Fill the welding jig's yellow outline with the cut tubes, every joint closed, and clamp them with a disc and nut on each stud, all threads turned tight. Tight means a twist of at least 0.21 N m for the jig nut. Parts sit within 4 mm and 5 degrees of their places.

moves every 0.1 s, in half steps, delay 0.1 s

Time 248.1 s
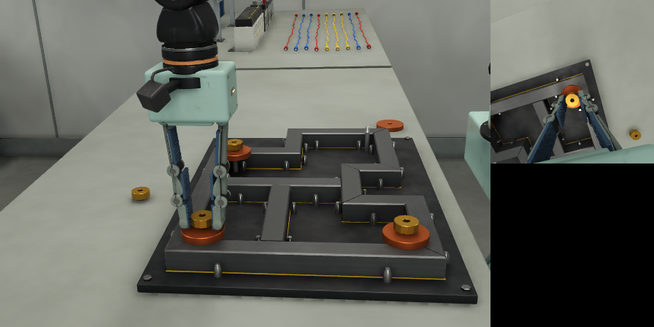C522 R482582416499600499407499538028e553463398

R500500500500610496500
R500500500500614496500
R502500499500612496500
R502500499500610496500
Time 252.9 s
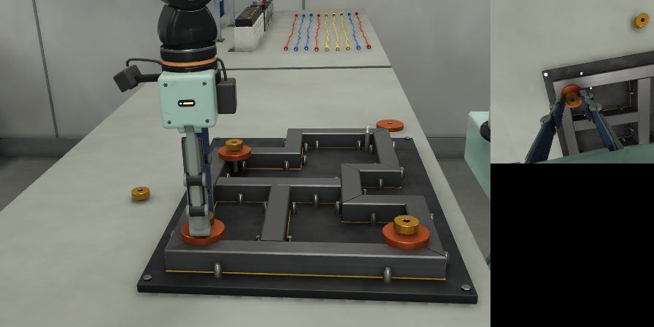C522 R482582415500600499488501599038e547456440

hold
hold
hold
R500500500500510500500
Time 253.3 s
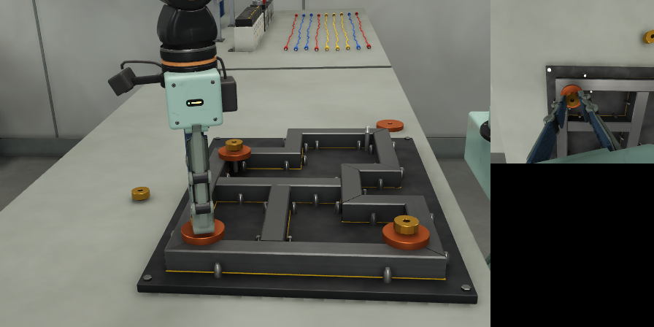C522 R482582415500600499484500599028e547456440

R500500500500548500500
R500502500500590500500
R500502500500610500500
R500502500500612500500
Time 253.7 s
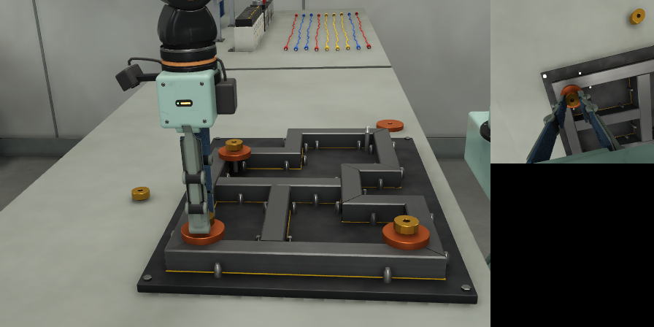C522 R482582415500600499530501595028e547456436

R500502500499612498500
R500502500499610498500
R499502498500610500500
R499502498500610500500
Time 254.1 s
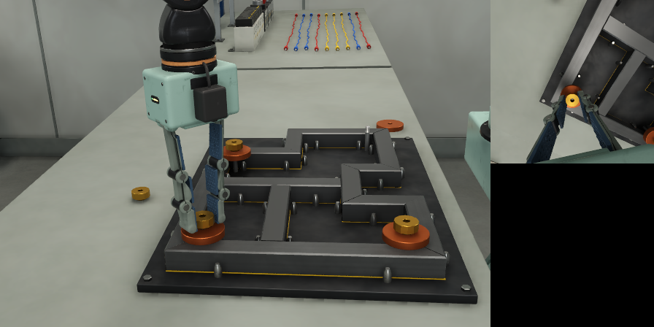C522 R482582416500600499592501540028e548455431

R499502498499612498500
R499502498499614498500e505502466
R499500498501612497500
R499500498501610497500
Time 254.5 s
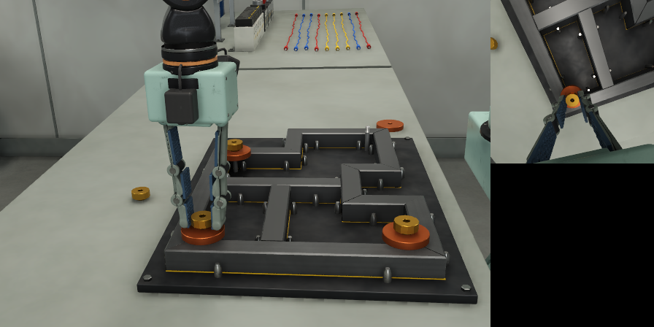C522 R482582416499600499590500457028e550455424

R499500498499610498500
R499500498499610498500
R499500498499610498500
R499500498499610498500
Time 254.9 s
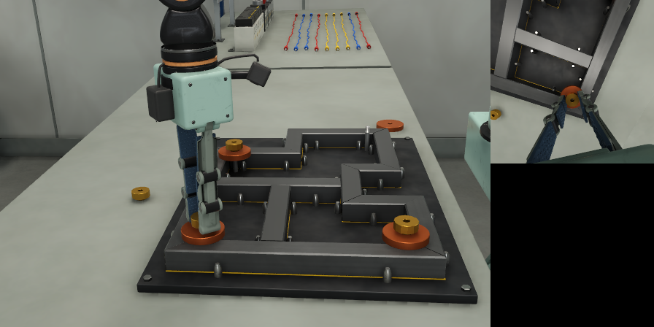C522 R482582416500600499528500404028e551456419

R499500498499612498500e503506465
R499500498499612498500
R499500498499612498500
R499500498501612497500
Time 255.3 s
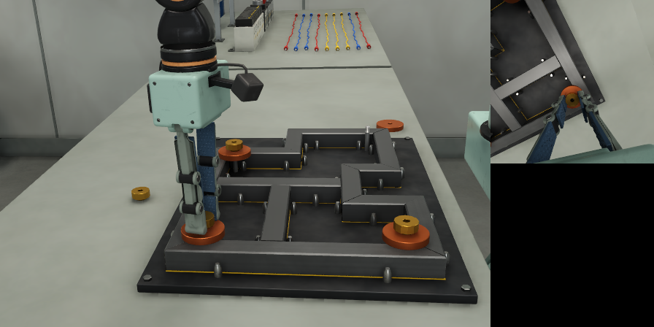C522 R482582416500600499446499416028e551457412

R499500498501610497500
R500500500501610497500
R500500500501612497500e504516460
R500500500501612497500
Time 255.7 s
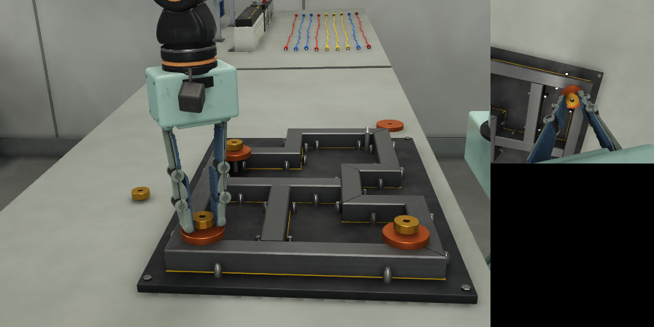C522 R482582416500600499401499485028e552460405

R500500500501612497500
R500500500501610497500
R500500500500610496500
R500500500500612496500e500528455
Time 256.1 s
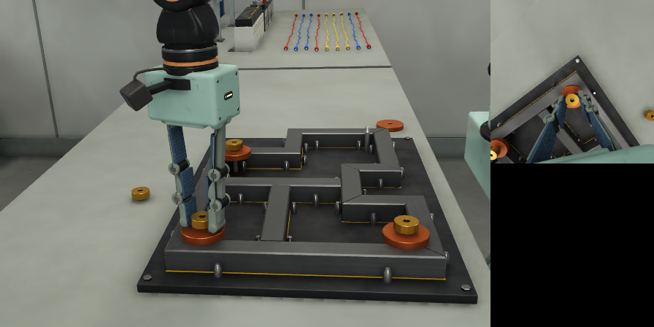C522 R482582416499600499423500564028e553464397

R500500500500612496500
R500500500500610496500
R500500500501612497500
R502500499501604497500
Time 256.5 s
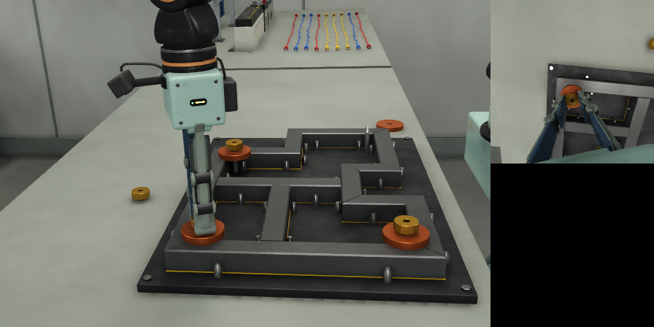C522 R482582417500600499498501600028e554470388

R501500497501564497500
hold
R501500497500502500500
hold
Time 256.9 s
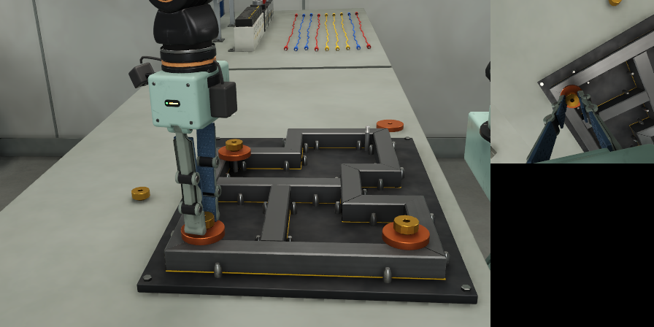C522 R482582417499600499537501593028e554472385

hold
R501500497500500500510
hold
R500500500
hold
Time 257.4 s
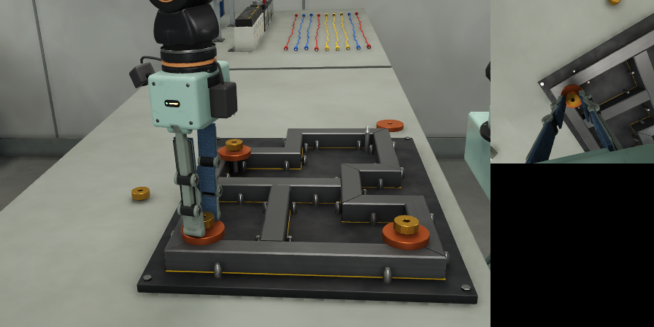C522 R482582416499600500537501593038e554472385

R501500502500490500500e497502499
R500500500498452501500
R500500500499410503500
R501500502499392503500
